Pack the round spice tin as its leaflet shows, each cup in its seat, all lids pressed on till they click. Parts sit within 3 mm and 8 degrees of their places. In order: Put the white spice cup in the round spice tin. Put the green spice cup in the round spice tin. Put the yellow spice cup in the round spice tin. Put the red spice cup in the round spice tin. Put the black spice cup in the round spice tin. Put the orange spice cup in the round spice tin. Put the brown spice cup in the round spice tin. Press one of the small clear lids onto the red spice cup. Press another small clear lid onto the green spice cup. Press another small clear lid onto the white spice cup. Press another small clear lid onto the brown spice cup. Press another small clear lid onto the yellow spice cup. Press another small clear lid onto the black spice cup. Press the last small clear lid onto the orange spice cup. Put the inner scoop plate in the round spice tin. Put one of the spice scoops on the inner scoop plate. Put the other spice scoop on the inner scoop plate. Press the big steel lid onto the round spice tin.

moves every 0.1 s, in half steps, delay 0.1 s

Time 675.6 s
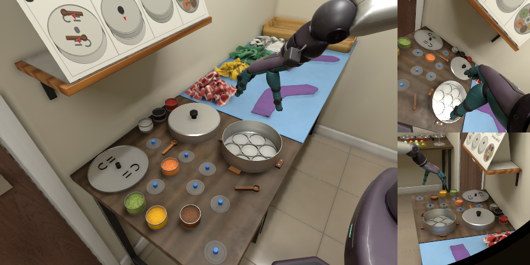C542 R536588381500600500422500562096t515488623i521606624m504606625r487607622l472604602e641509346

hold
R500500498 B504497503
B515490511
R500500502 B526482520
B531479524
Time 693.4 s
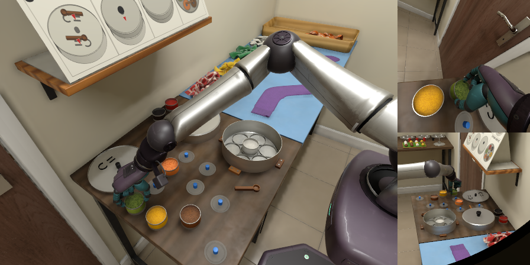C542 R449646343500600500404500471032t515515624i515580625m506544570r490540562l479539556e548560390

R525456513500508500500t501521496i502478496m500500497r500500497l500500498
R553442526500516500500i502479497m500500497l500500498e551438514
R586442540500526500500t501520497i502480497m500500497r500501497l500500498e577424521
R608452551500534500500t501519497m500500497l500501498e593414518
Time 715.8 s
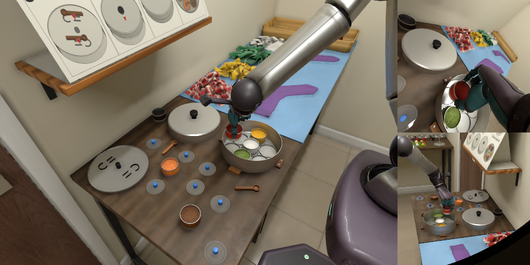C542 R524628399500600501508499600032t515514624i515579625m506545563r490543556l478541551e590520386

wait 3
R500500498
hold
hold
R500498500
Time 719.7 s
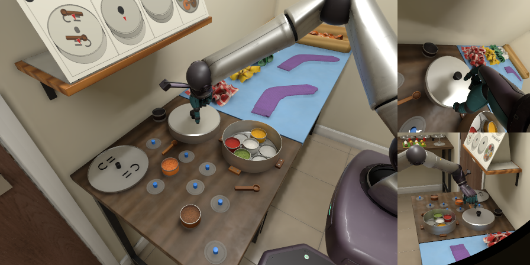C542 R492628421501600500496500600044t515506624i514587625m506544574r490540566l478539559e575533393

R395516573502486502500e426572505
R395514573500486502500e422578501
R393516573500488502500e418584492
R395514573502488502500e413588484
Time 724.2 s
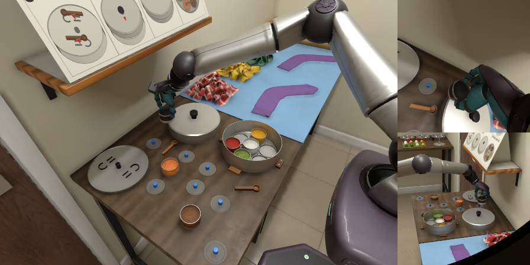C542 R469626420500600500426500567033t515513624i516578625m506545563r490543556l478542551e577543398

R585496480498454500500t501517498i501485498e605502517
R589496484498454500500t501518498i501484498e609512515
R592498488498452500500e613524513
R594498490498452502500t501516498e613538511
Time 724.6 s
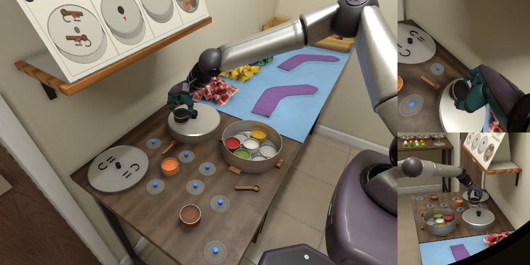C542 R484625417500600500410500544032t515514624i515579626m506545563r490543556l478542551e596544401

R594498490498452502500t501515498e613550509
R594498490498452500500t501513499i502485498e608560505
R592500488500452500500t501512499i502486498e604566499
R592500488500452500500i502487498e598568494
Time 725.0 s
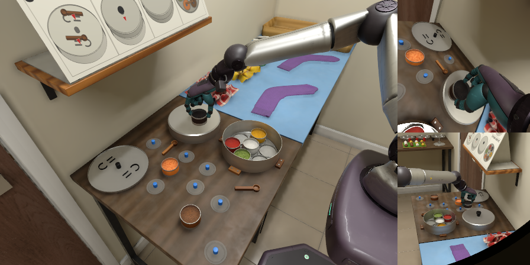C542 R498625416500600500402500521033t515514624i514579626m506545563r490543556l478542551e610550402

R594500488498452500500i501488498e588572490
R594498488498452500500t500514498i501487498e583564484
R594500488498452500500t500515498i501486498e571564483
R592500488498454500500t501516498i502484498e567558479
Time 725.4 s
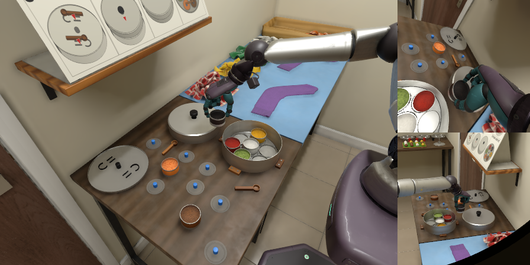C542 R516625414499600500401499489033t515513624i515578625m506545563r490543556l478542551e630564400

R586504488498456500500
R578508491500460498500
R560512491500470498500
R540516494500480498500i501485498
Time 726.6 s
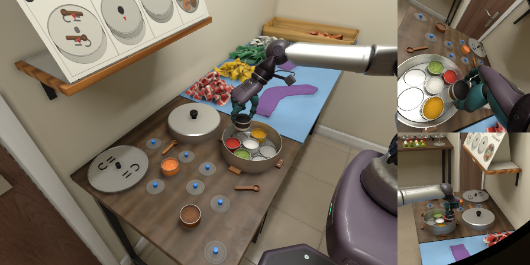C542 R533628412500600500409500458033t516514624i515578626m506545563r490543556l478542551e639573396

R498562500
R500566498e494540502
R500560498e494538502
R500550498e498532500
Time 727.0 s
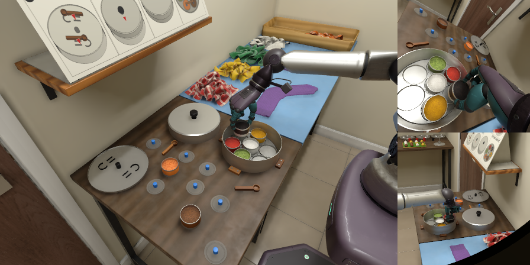C542 R533637412501600499409500458033t516514624i515578626m506545563r490543556l478542551e638577397

R500536498e498520500
R500522498e498514500
R502512496
hold
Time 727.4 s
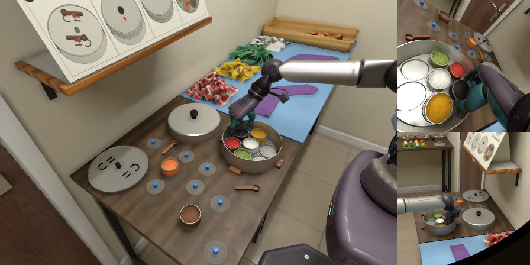C542 R533645412501600499409500458033t516514624i515578626m506545563r490543556l478542551e638582397

Rt499514498
hold
hold
R500498498t500507499i500493499
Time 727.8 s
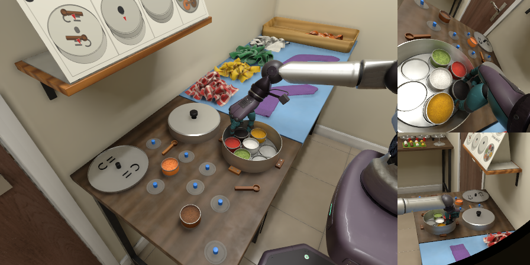C542 R533645412500600499409500458033t515514624i515578626m506545563r490543556l478542551e638582396

Rt501500500i500500501
R500496500t500498500i500502500
R500492500t500496500i500504500
R500478498t500495500i500505499m500499503r500499502l500499501
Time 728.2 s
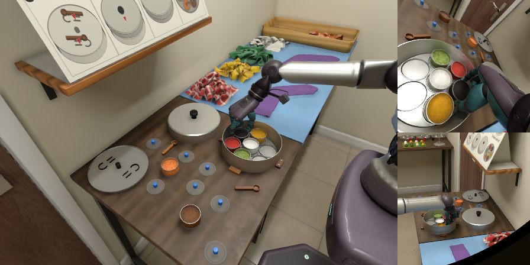C542 R533645412500600499409500458037t516511624i515581626m506545563r490543556l478542551e638581397

R500460496t500498500i500503500m500499505r500500503l500500503
R496436494t500497500i500505500m500499507r500498505l501498505
R488420491i500503500m500500506r500499504l500499503e492462504
R463428476m500500506r500500503l501498504e473460513
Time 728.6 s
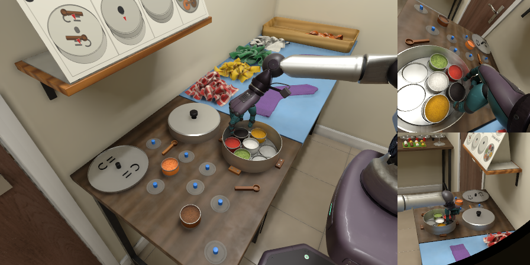C542 R533638412501600499409500458042t516508624i515586626m506543569r490542560l478540555e638578397

R434450459500498500500r500499505l501499504e455472522
R405478442r500498504l501499503e431480531
R389496435m500500501r500499503l500500502e409486536
R383508429502498500500l500500501e401486534
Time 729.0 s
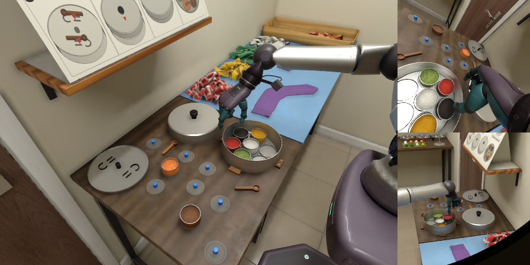C542 R519630404501600499409500458044t515506624i515587625m506544574r490540566l479539559e628572401

R381514429e395488531
R381516427e389490525
R381514427500498502500e381492519
R381516427e380496513
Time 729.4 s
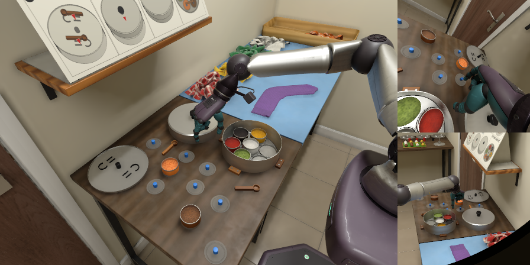C542 R498633392501600499410501457044t515506624i515587625m506543574r490540566l479539560e608570406

R383514429e376498505
R389516433e382500499
R399514438502498502500e396504495
R422508451
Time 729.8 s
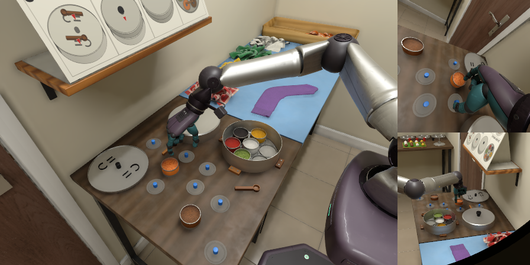C542 R480635382501600499410501456044t515506624i515587625m506543574r490540566l479539560e592569407

R448506466
R473502483
R490500492
hold
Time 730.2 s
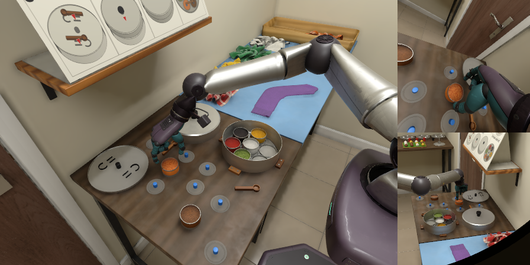C542 R471636376501600500411501455044t515506624i515587625m506543574r490540566l479539560e581569405

hold
hold
R502514498
R504532498
R504546498
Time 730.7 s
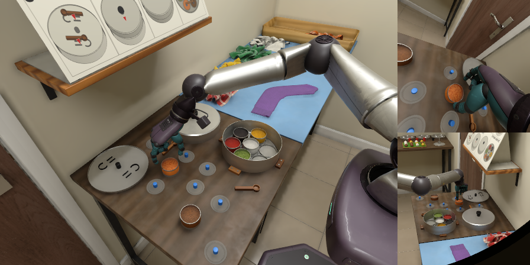C542 R471639376500600500411500455044t515506624i515587625m506543574r490540566l479539560e580570405

R504548498t499505500i500495500e496530500
R502538498
R500526498t500505500i500495500
Rt500504500i500495500
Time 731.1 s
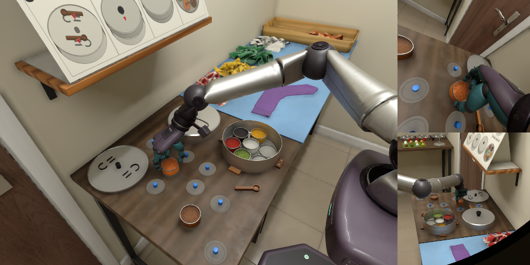C542 R471646376500600500411500455037t515511624i515582625m506543574r490540566l479539560e580574405

R502506498t500504500i500495500
Rt500499500
Rt501507500i501493500m500500499r500500499l500500499
Rt501515499i502485498m500500497r500500497l501500497
Rt501523497i502479496
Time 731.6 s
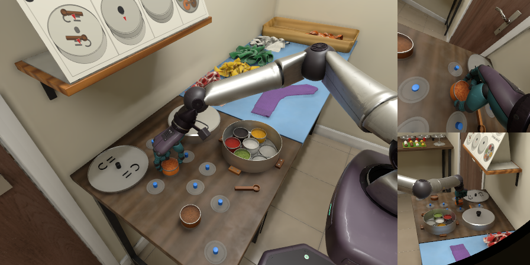C542 R471646376500600500411500455034t515512624i515579626m506544573r490540565l478539559e579575405

R504490500m500500497r500500497l501501497
R506474500t501523496i502478496m500500497r500500497l501501497
R520452501t502521496i503479496m500500497
R548432502t501519497i502481497m500500497r500500497l500500498e550462506
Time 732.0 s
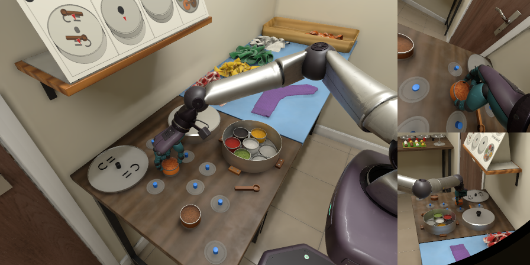C542 R472645376500600500411500455032t515514625i515578625m506544570r490540562l479540556e580574405

R580426507500502500500t502517497i502483497m500500497l500500498e580456507
R606432507t501516498i501484497m500500497r500501497l500500498e610464505
R623448511t501515498i501485498m500500497l500501498
R631462510t501514498r500501498
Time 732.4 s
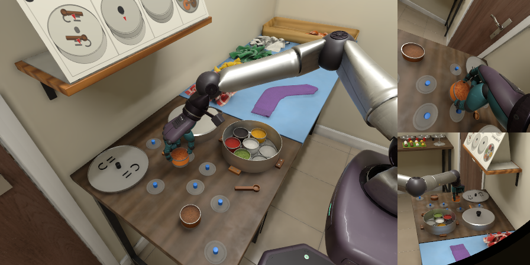C542 R483634377500600500410500456032t515514624i515578625m506544566r490540559l479540553e592567406

R635470510500502498500i501486498m500501498r500501498
R637474510l500501499e635486472
R637476510t501513498r499501499e639496464
R637476510r499502499e640506454
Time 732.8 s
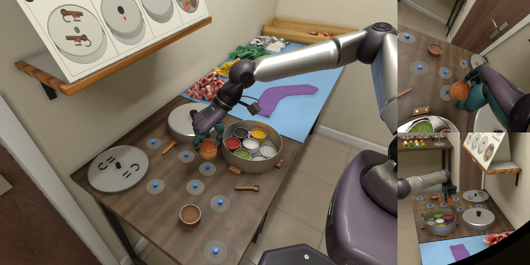C542 R505628379500600501410500457033t515514624i514578625m506545563r490542556l478541551e615562404

R637476510498500498500t501513499i502487498e640502442
R637478510e633506432
R630488508498502498500e627512424
R618504507500502498500t501516498i501485498e611520425
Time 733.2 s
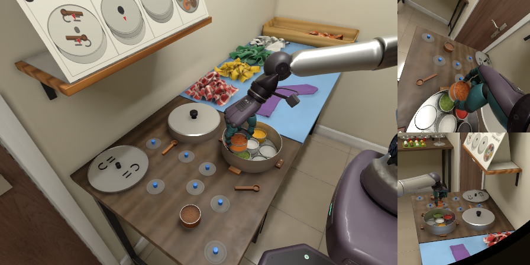C542 R532624382501600500410501457033t515513624i515578625m506545563r490543556l478542551e645563392

R590520504t501517498i501484498
R556528504
R526526501t501516498
Rt501515498i502486498
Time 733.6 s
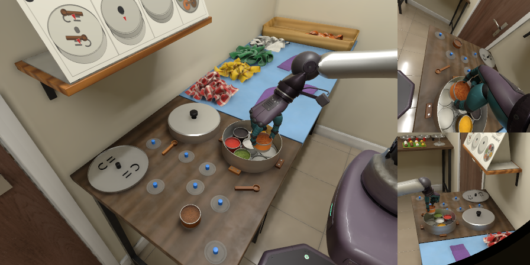C542 R546626382501600500409501458033t515513624i515578626m506545563r490543556l478542551e655566384

R502506500t501514498i502487498
Rt501513498
Ri501488498
Ri501487498
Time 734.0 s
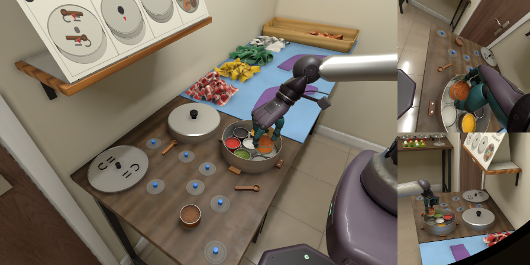C542 R547628383501600500409501458033t515513624i516578626m506545563r490543556l478542551e656567383

Rt501515499i501486498
Rt501516498i501485497
R498500498i501484497
hold
Ri501485498
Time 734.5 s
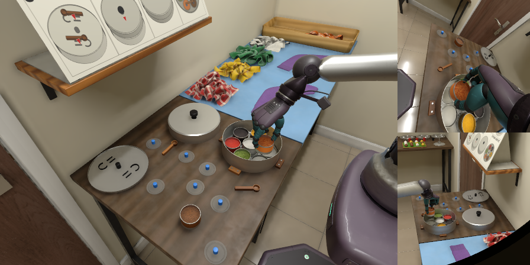C542 R547628383502600500409501458033t515513624i515578625m506545563r490543556l478542551e656567384

hold
hold
R500522498
R500544496502500500500
R500564496e496532506
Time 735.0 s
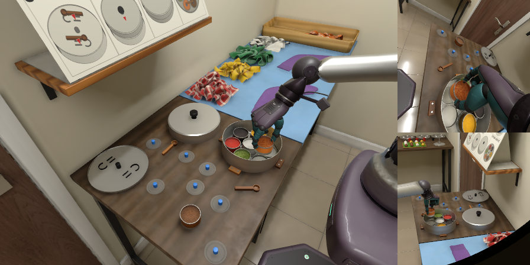C542 R547632383502600500409501458033t515514624i515578625m506545563r490543556l478542551e656568384

R498568498t501514498i501486498
R498562498
R500550498
R500534498
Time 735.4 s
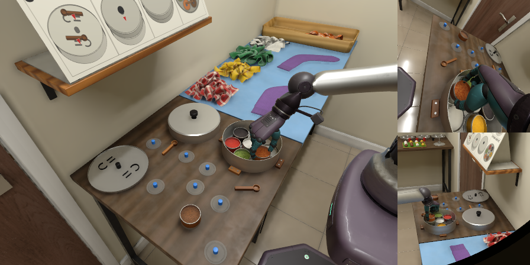C542 R546642383502600501409502458033t515513624i515578625m506545563r490543556l478542551e655573385

R500522498
R500512498
hold
hold
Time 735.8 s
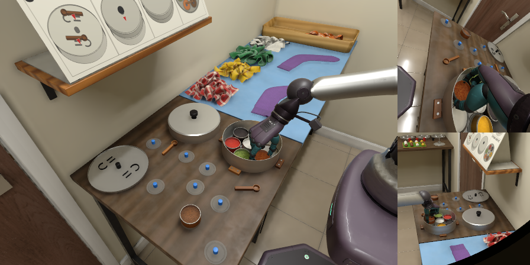C542 R547645382502600501409502458033t516513624i515578625m506545563r490543556l478542551e655574385

Rt500516498i502485498
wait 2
R500484498
R500464498e504488496
R500432498e510474492
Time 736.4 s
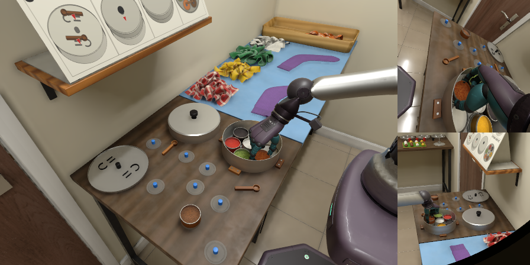C542 R546643383501600501409502458033t515513624i515578625m506545563r490543556l478542551e655574385

R500414498e506462492
R500418498e508462492
R500440498
R500466498
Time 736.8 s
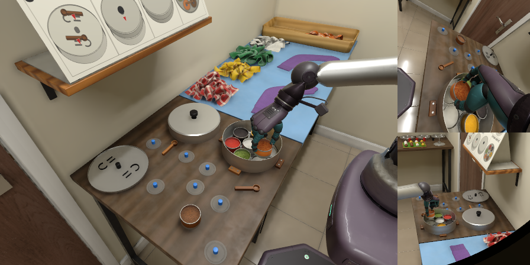C542 R547630383501600501409502458033t515513624i515578625m506545563r490543556l478542551e656568384

hold
hold
hold
R500522500500500502500
R500544500
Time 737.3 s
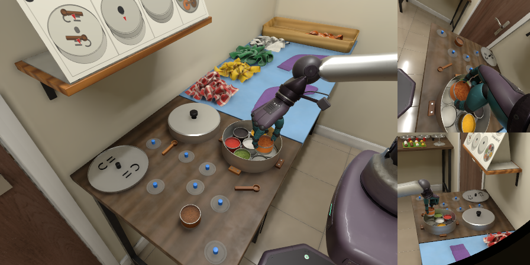C542 R547628383502600501409502458033t515513624i515578625m506545563r490543556l478542551e656567384

R502564500e498536504
R500568498e496538506
R500562498
R500550498
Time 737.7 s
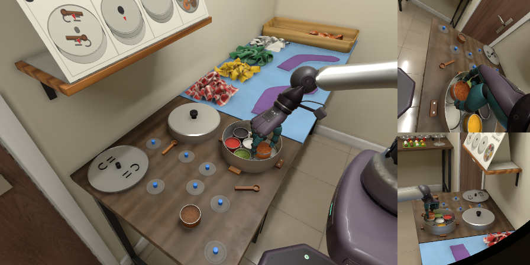C542 R547639383501600500409501458033t515513624i515578625m506545563r490543556l478542551e656573384

R500534498
R500522498
R500512498
hold
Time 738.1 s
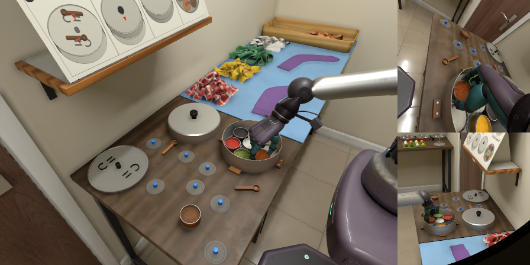C542 R547645383501600500409501458033t515513624i515578625m506545563r490543556l478542551e655575385

R500502500
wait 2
Rt500508499i500493499
R500498500t500499500i500499500
Rt500498500i500502500
R500494500t500496500i500504500
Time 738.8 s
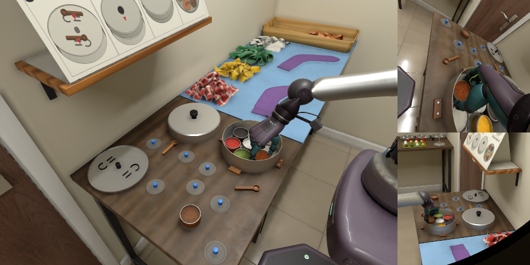C542 R547645383500600501409501458035t515512624i515579625m506545563r490543556l478542551e655575385

R500482498t500496500i500506500m500499503r500499502l500499501
R500464498t500499500i500503500m500499505
R498436496t500497500i500505500m500500506r500498506l501498505e502474496
R492416490500496500500m500500506r500499504l501499504e502466498
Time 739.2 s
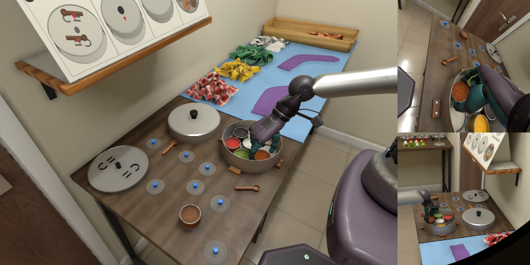C542 R547642383501600501409501458040t515508624i515584625m506544567r490542558l478541552e655574385

R475416475500490500500m500500506r501497504e479466515
R454432458500482500500r500498504l500500502e457468534
R429460439500474500500r500499503e424480557
R413484424498470500500m500500501r500500502l500500502e399490570
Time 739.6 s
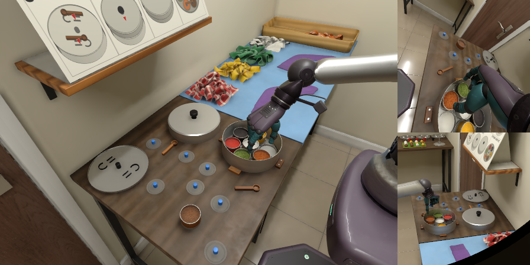C542 R542628378500600501412501452044t515506624i515587625m506544573r490539564l478540556e653568386

R402500416498466500500r500501502e377500575
R400512412500464500500l500500502e367506572
R400518412500464500500e359512564
R402520412500464500500l501500501e352514552
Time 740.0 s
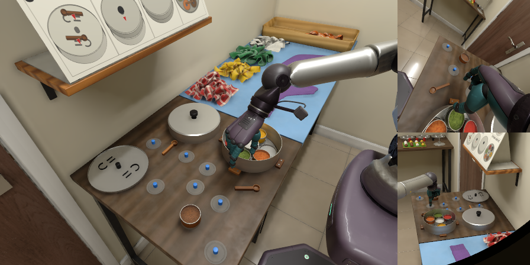C542 R523629363501600501426501433044t515506624i515587625m506544574r490540566l478540559e627567401

R402522412500464502500e344520539
R404522412498464502500l501499501e347520527
R404520412498464502500e340524513
R404520414500466500500e346524503
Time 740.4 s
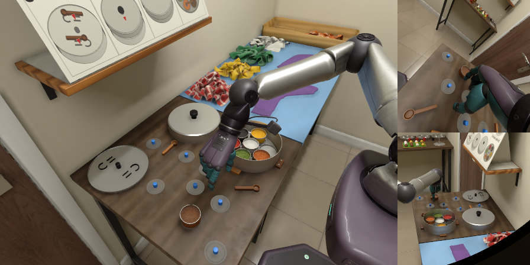C542 R508632350501600500439501420044t515506624i515587625m506544574r490540566l479539560e606570406

R410518418500468502500e358526492
R421518425500472502500e373528486
R442510444500478502500
R460508462500484502500
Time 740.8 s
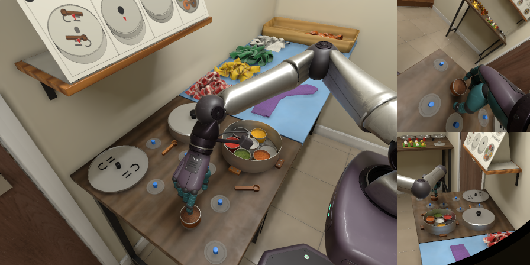C542 R492636335500600500457500410044t515506624i515587625m506544574r490540566l479539560e577575405

hold
R494500492
R500498498
hold
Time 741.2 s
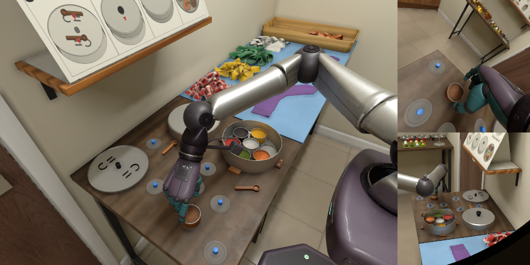C542 R489637332500600500460500408044t515506624i515587625m506544574r490540566l479539560e573575404

hold
hold
hold
R504498502
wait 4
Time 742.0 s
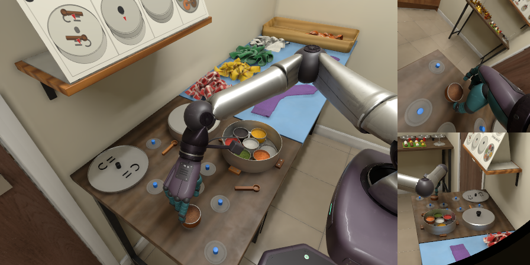C542 R490636333500600500460500408044t515506624i515587625m506544574r490540566l479539560e573575404

R502516498
R504532498
R504546498
R504546498t500506500i500495500e498530498
R504538500500500500500t500510500
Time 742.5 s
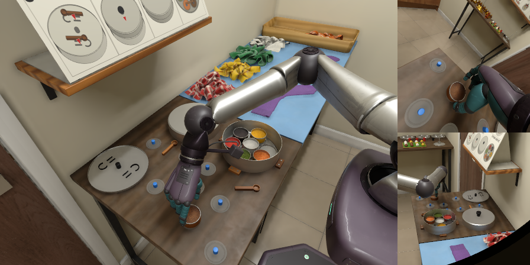C542 R490642332500600500460500408044t515506624i515587625m506544574r490540566l479539560e573578403

R502526500t500505500i500495500
R502514500t500503500i500495500
Rt500503500i499500500
Ri500501500
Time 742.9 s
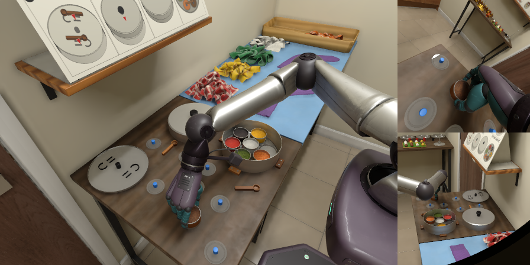C542 R490646332500600500460500408034t515513624i515581625m506544574r490540566l479539560e573581403

Rt500506500i500492500m500500499r500500499l500500499
Rt501513499i502482498m500500497r500500497l500500497
Rt501519497i502476496l501500497
Rt501520496m500500497r500500497
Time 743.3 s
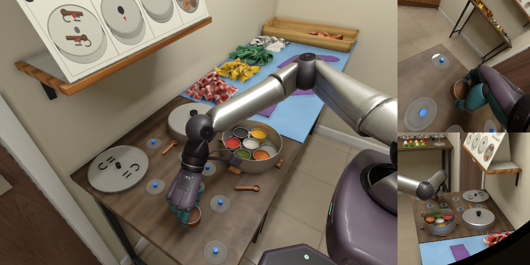C542 R490647332500600500460500408032t515514624i515580626m506544572r490540564l479539558e573581403

R502500500t502523496i502477496m500500497r500500497l501501497
R502490500i503478496m500500497
R504472502t501521496i502479496m500500497r500500497l500500498
R519450515500498500500t501519497i502481497m500500497r500500497l500500498
